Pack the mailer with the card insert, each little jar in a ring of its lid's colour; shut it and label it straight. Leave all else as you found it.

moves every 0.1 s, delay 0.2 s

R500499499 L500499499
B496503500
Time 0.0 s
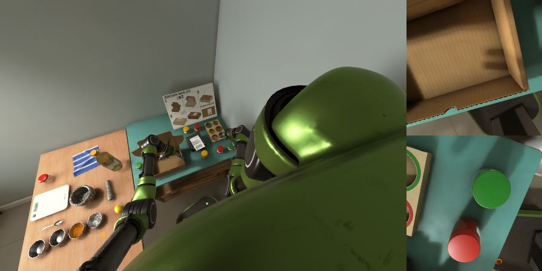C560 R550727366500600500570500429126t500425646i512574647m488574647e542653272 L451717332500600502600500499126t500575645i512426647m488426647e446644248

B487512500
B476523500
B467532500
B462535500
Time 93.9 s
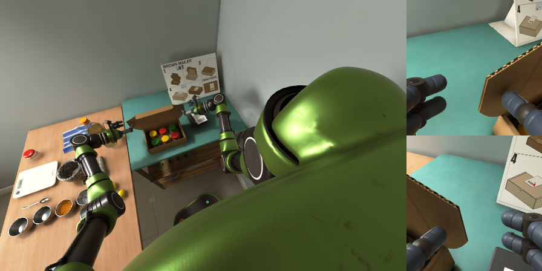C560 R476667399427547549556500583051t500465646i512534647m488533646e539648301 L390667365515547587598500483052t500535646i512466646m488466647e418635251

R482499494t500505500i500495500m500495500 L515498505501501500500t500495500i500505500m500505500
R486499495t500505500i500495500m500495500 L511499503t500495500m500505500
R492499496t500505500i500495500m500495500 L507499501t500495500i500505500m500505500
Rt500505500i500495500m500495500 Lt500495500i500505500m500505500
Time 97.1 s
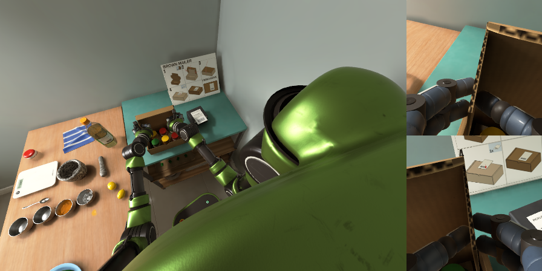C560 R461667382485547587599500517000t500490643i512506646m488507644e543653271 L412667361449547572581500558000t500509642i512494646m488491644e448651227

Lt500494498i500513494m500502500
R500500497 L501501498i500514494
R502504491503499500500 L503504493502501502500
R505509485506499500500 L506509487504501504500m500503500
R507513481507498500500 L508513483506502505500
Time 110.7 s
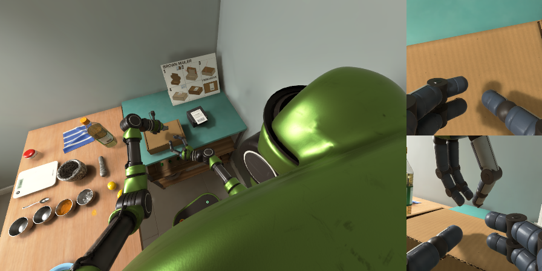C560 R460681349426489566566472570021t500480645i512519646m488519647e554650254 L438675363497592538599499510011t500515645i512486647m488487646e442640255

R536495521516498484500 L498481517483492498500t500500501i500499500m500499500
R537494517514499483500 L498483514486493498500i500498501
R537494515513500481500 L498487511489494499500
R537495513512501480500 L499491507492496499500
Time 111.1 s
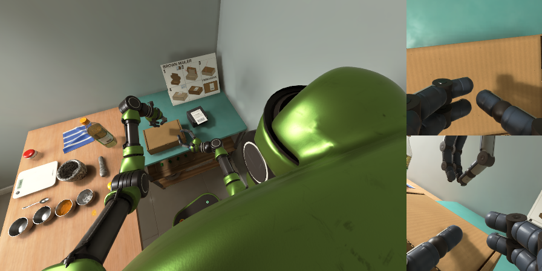C560 R472680357421490560555447564021t500480645i512519646m488519647e547651255 L438669369498599517598499520005t500512644i512489646m488490646e439628270

R536496513512501480500 L499493504495498499500t500501500i500499500
R535497512511502480500
R534497512510502480500 L500498500499499500500
R533498512509502480500
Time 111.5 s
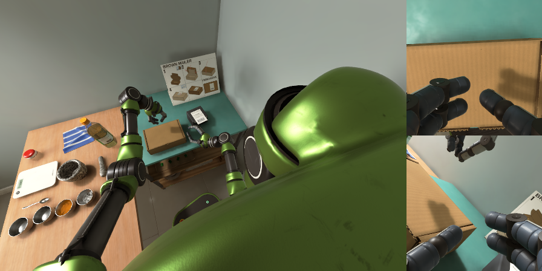C560 R485679363419500559540426554021t500480645i512519646m488519647e544651254 L437666372499600507597500525010t500514646i512487647m488487646e438619279

R531498512509502479500 L500499499
R529499512509503479500
R527500512509503479500
R526500512509503479500
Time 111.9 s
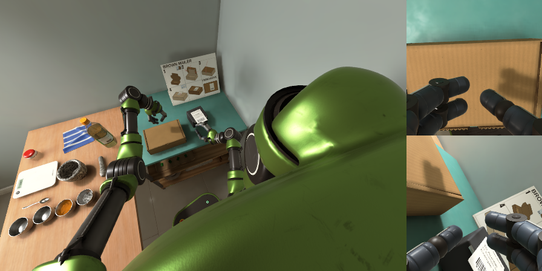C560 R497679368422513562520413544021t500480645i512519646m488519647e542651254 L437666372498600506597500526010t500514646i512487647m488487646e438618280

R523501513508503479500
R519501513507503480500
R515502512506503482500
R510502509505502486500
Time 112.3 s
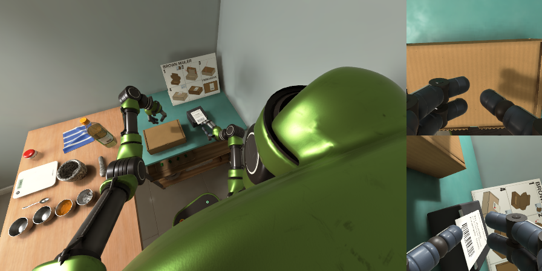C560 R506680373429526566498406534021t500480645i512519646m488519647e541651255 L437666372498600506597500526010t500514646i512487647m488487646e438618280

R507501506503501490500
R503500502502501494500
R501499500
hold
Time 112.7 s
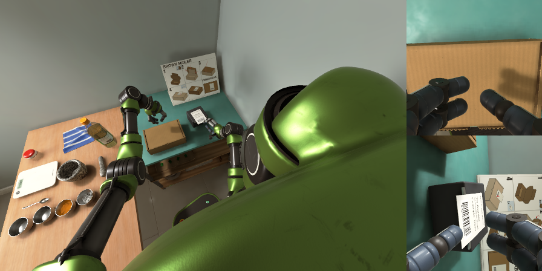C560 R510681376436533569483406529021t500480645i512519646m488519647e542651256 L437666372498600506597500526010t500514646i512487647m488487646e438618280

hold
hold
hold
R499500498
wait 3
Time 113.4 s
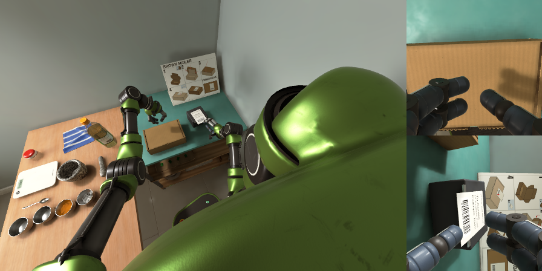C560 R510681376437534570482406529021t500480645i512519646m488519647e542651256 L437666372498600506597500526010t500514646i512487647m488487646e438618280

R498502500502500501500
R497506502505500503500
R495511505509500505500
R494515508512500507500
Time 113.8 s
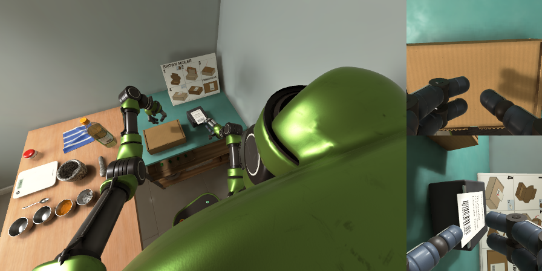C560 R509682377436531570483405527021t500480645i512519646m488519647e542651256 L437666372498600506597500526010t500514646i512487647m488487646e438618280

R493518510514500508500
R493520511515500508500
R492517512513501507500
R492513513510501505500
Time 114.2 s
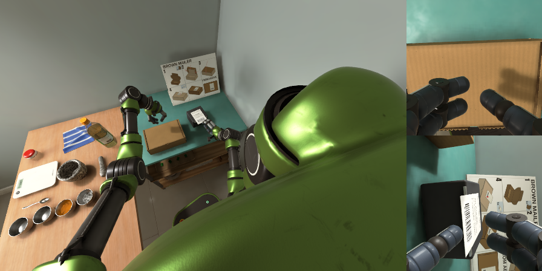C560 R507687380434516573491401514021t500480645i512519646m488519647e542651255 L437666372498600506597500526010t500514646i512487647m488487646e438618280

R491506514506501503500
R491502514t500504500i500496500m500495500
R492500512t500505500m500494500
R494499510i500496500m500494500
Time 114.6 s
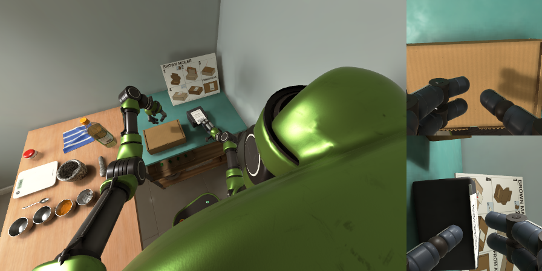C560 R504691385434504575497400502021t500480645i512519646m488519647e542652259 L437666372498600506597500526010t500514646i512487647m488487646e438618280

R496499506t500505500i500496500m500494500
Rt500505500i500496500m500494500
Rt500505500i500496500m500494499
Rt500505500i500495500m500494499
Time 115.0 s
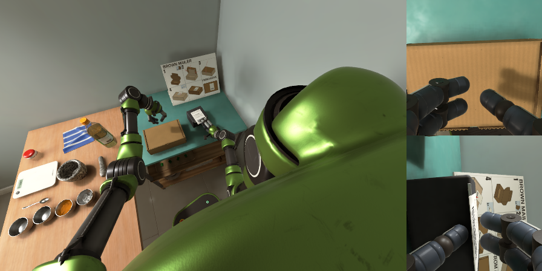C560 R502691389434503575497400502009t500486645i512514646m488511647e543652263 L437666372498600506597500526010t500514646i512487647m488487646e438618279

Rt500505500i500495500m500495500
Rt500505500i500495500m500497500
Ri500495500m500500499
R500498499t500503498i500499499m500496498
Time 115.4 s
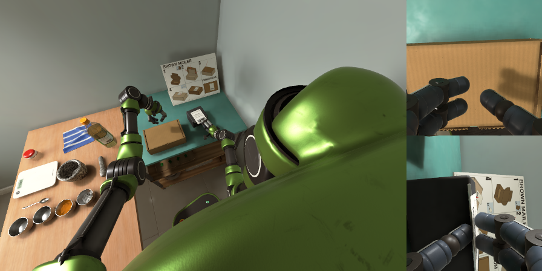C560 R502691389434504575497400502000t500492646i512508647m488507647e543652263 L437666372498600506597500526010t500514646i512487647m488487646e438618280

R501494498t500506497i500497498m500493497
R502489496t500509495i500494496m500491496
R504484493i500494497m500492497
R505479489
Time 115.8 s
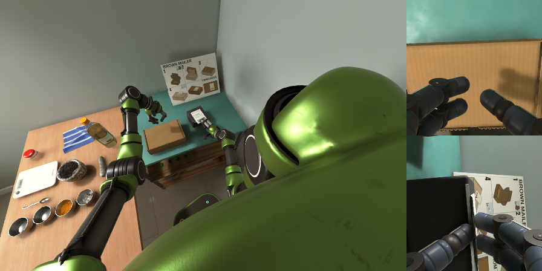C560 R502690389434504575497400502000t500492646i512508646m488506647e543652263 L437666372498600506597500526010t500514646i512487647m488487646e438618279

R506474486
R503471485i500494498
R489470483497500499500
R473471481494500497500
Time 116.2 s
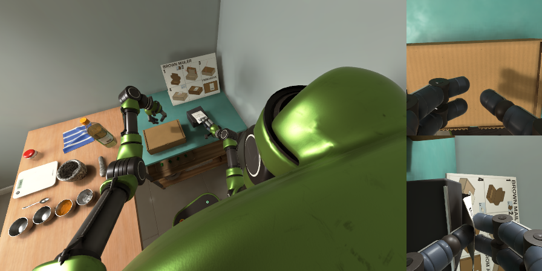C560 R504683385434504575497400502000t500492645i512507646m488505646e542652259 L437666372498600506597500526010t500514646i512487647m488487646e438618280

R458473478492500496500
R449476476491501495500
R445480474492502495500
R443485473494503496500
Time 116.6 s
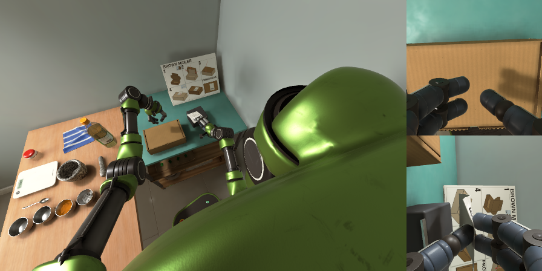C560 R492672378435514575492401512000t500492645i512506646m488505646e547651254 L437666372498600506597500526010t500514646i512487647m488487646e438618280

R442491473496504498500
R442496472498504499500
R442501472500504500500
R444504472501504501500
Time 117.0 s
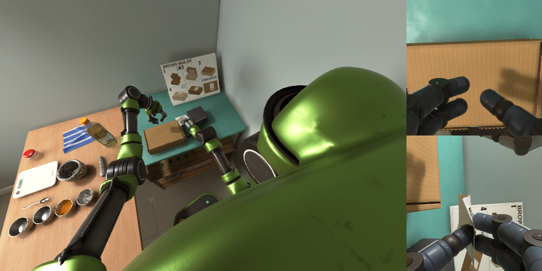C560 R471669368440521577489402518000t500492645i512506646m488505646e552651258 L437666372498600506597500526010t500514646i512487647m488487646e438618280

R449506474502504501500
R457506477502504502500
R469506483502503502500
R479504488
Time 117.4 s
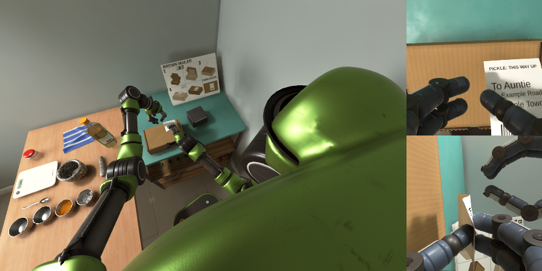C560 R454670360443519580491402517000t500492645i512506646m488505646e552652264 L437666372498600506597500526010t500514646i512487647m488487646e438618280

R489502493t500508497m500493497
hold
hold
hold
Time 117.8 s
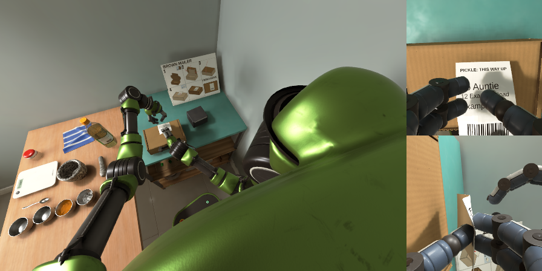C560 R447672357445517582493402516000t500492645i512507646m488504646e550652268 L437666372498600506597500526010t500514646i512487647m488487646e438618280

hold
hold
R501499500
hold
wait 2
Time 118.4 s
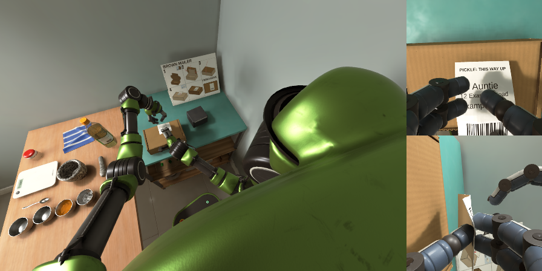C560 R447672357445517581492402516000t500492645i512507646m488504646e550652268 L437666372498600506597500526010t500514646i512487647m488487646e438618280

R500505499
R501510499
R501513499
R501513498
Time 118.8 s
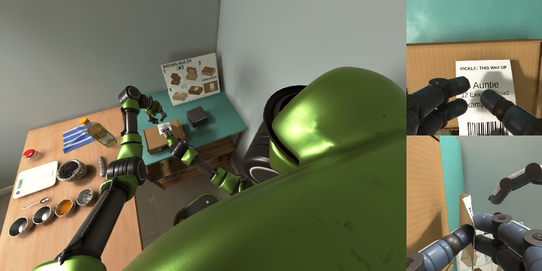C560 R447673357445517581492402516000t500492645i512507646m488504646e550652268 L437666372498600506597500526010t500514646i512487647m488487646e438618280

R501513496498500499500
R501512495495500498500 L501500499
R501510495491500496500 L504504500500501500500
R501507496487500495500 L508509501
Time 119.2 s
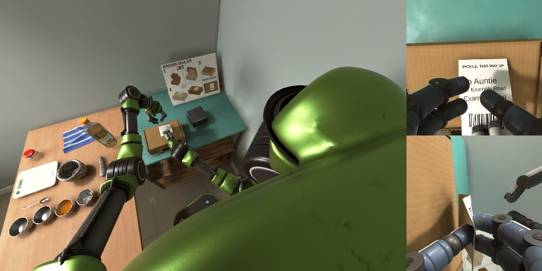C560 R448678356445519581492402517000t500492645i512507646m488504646e550652268 L437666372498600506597500526010t500514646i512487647m488487646e438618280

R500506497485500494500 L511515502501502500500
R500505498485500494500 L513518502
R500504499485500494500 L511520501
R500504500485500494500 L509520499500501500500
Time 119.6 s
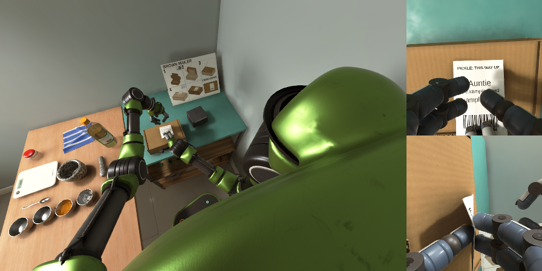C560 R448682355447534577486406532000t500492645i512507646m488504646e548652269 L440670373498600507597500524010t500514646i512487647m488487646e439618280

R499504501485500494500 L506519496
R499504501485500494500t500506498m500494498 L505519494
R499503501485500494500t500504498i500495498m500495498 L503519493
R499503502486500494500 L503518493
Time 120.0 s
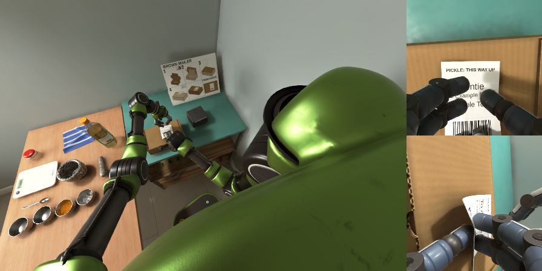C560 R448684356450552569480415549000t500492645i512507646m488504646e542653273 L443677373498600507597500523010t500514646i512487647m488487646e441618280

R499502502490500496500t500505498 L502517494
L502516495
R500499499498500499500 L501513496
L501509497
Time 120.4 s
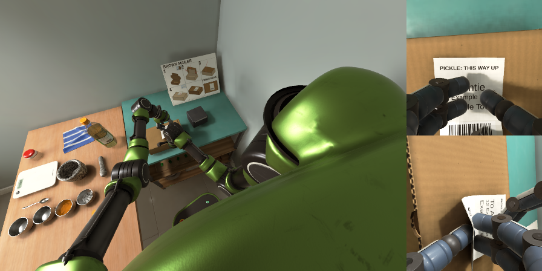C560 R448685356453565560475425561000t500492646i512506646m488504646e535652278 L444684371498600507597500523010t500514646i512487647m488487646e442620278

L500506498
Rt500504499i500497499m500497499 L500505499
R499498500t500502499i500499499m500499499 L500505499m500500501
R499497501t500499500i500501500m500501500 L500506498
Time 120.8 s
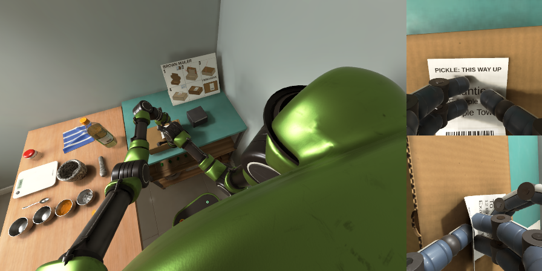C560 R448685356454566560474426562000t500491646i512506646m488504646e534652279 L444687371498600507597500523010t500514646i512487647m488487646e442621278

R499496502t500498500i500503500m500502500 L499506499
Rt500497499i500504500m500503500 L499507500
R500497499t500496499i500505500m500505500 Lm500499502
R501498495t500495499i500505500m500508500 L499507501
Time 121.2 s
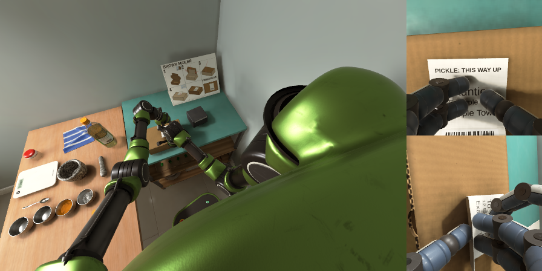C560 R447685357454566560474426562002t500488646i512508646m488506646e533652280 L444687372499600507597500523009t500514645i512487647m488488645e441620280

R502499493t500496499i500504501
R503499492i500503501 Lm500497503
R503498491 Lm500496503
R503498491t500502498 Lm500495504
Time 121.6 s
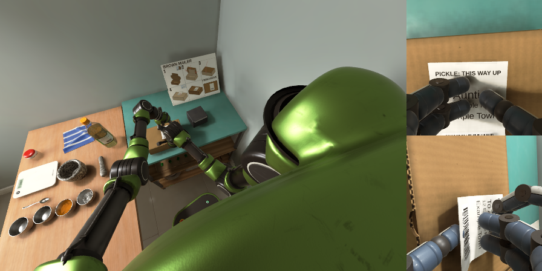C560 R448685356454565560474425561014t500481646i512513646m488513646e534652280 L444688372499600506597500523008t500513645i512487646m488490645e441619280

R504498490t500503498 Lm500494504
R504497490t500504498 Lt500502501m500493504
R504497490 Lm500492504
R504497490t500504498 Lm500491504
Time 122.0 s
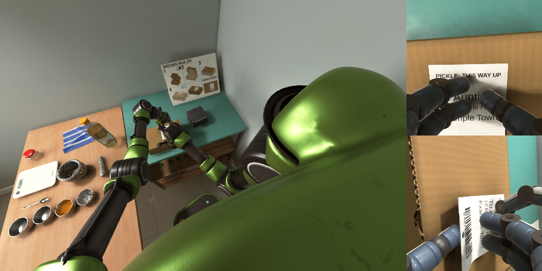C560 R448685355453565560474425561015t500482646i512514647m488514646e535652278 L444687372499600506597500523007t500513645i512487646m488491646e441619280

R504498490 Lm500490504
R504498490 Lt500502501
R503498491t500503498 Lm500489504
R503498491
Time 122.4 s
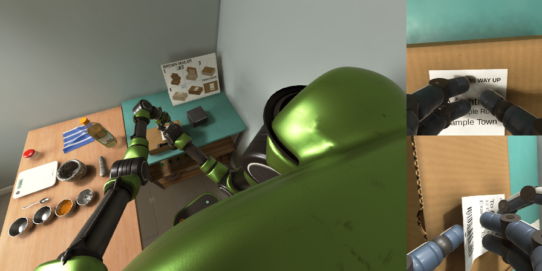C560 R449684353454565560474425561013t500483645i512514647m488514646e536652277 L444687372499600506597500523008t500514645i512487646m488490646e441619280

Rt500503498 Lm500489503
Rt500504499
Lm500488503
Lt500503502m500488504
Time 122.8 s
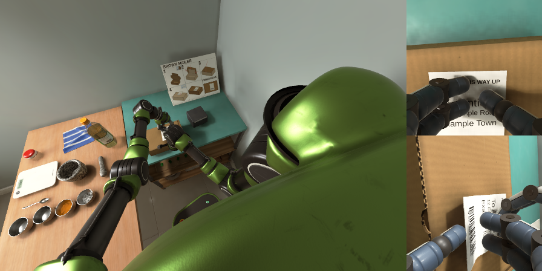C560 R449685352454565560474425561013t500484645i512514647m488514646e537652276 L444687372499600506597500523008t500513645i512487646m488489646e441619280

Rt500502499
Lt500504502
R501499496t500501499 L499508497
R501499496t500499500 L499510497t500505502m500488504
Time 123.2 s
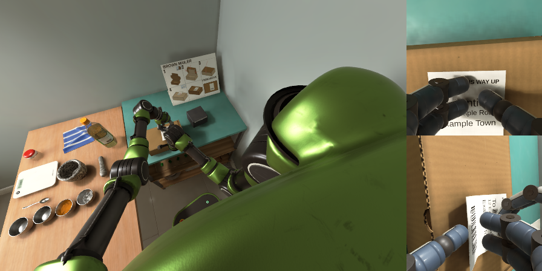C560 R449684351454565560474425561011t500486645i512514647m488514646e537652277 L444687372499600507597500523008t500512645i512487646m488488646e441619280

R501500497
R501500497t500498501 Lt500506502
R501500497 Lm500488505
R501500497
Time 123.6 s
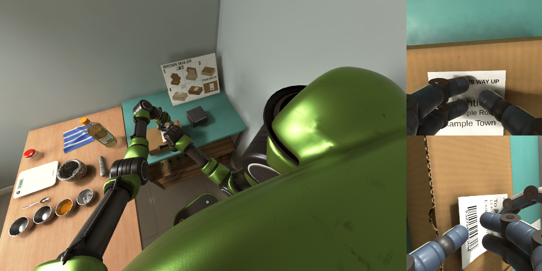C560 R450684351454565560474426562011t500486645i512514647m488514646e538653277 L444687373499600507597499523008t500512645i512487647m488488646e441618281

R501500497 Lt500506502m500487505
R501500497 Lt500506502
L499510497t500507502m500486505
hold
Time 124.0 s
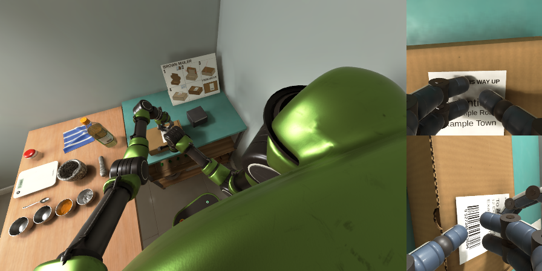C560 R450684349454565560474426562012t500485645i512514647m488514646e539653276 L444687373499600507597500523008t500513645i512487647m488488646e441618281

hold
Lm500485505
Lt500507502
Lm500484505
R499501501
Lm500483505
hold
R500500500
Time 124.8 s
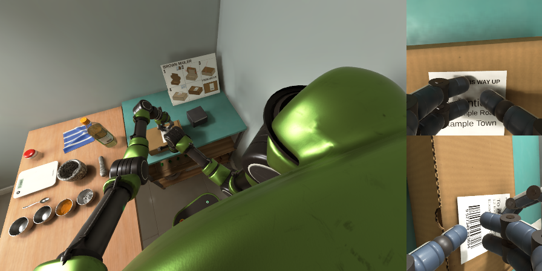C560 R450684349454565560474426562012t500485645i512514647m488514646e539653276 L444687373499600507597500523009t500514645i512487646m488489646e441618281

Lm500482505
hold
R503498496 L499509497
R509495490 L499507497m500481506
R517492484t500491500i500509500m500509500 L500506494501501501500t500507503
R524490480t500483500i500517500m500517500 L503506489503501501500
R530487483t500477500i500524500m500524500 L505506482504501501500t500504502
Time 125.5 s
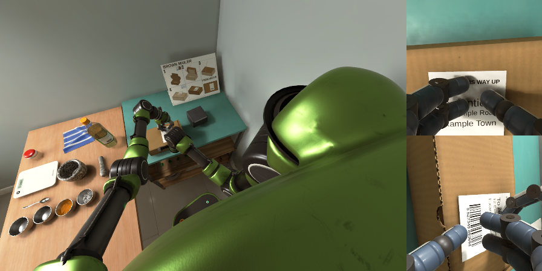C560 R451684348454565560474426562012t500485645i512514647m488514646e540653275 L444687373499600507597500523010t500515645i512487647m488488646e441618281

R536484490t500481500i500520500m500519500 L507507477505501501500
R540482500m500512500 L509508474505502501500t500497499
R542481507 L509509473506502501500t500495498m500489503
R542481510i500502500 L509509473506501501500t500495498m500491502
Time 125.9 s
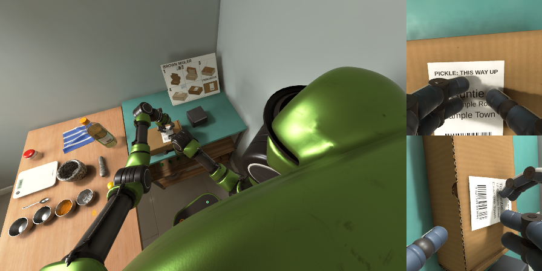C560 R462679342453566559474426562056t500463646i512536647m488536647e548652268 L445686369497599512598500522019t500520648i512487647m488482648e442626273

R541482511 L508509474506501501500m500493502
R536484510 L508508475505501500500m500495501
R529487508 L507508478504501500500m500497501
R519491505 L505508483m500499501
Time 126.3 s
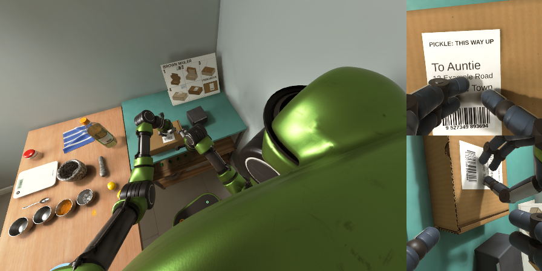C560 R477673345453565559474426562065t500458646i512541647m488541647e552651262 L448687362495598520598501520015t500515646i512487647m488479649e445636262

Lm500501501
L501504493m500502501
L501497495m500503501
L500487495t500509500i500491500m500494500
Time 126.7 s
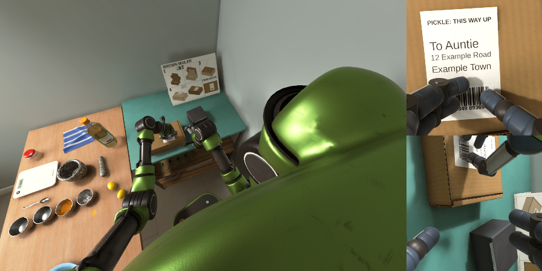C560 R485669348453565559474426562066t500458646i512541647m488541647e551651259 L450687358494597525598501519014t500515646i512487647m488479648e447640255

L498477495t500514500i500485500m500487499
L491470494m500490498
L483469489m500496498
L475469485m500501499
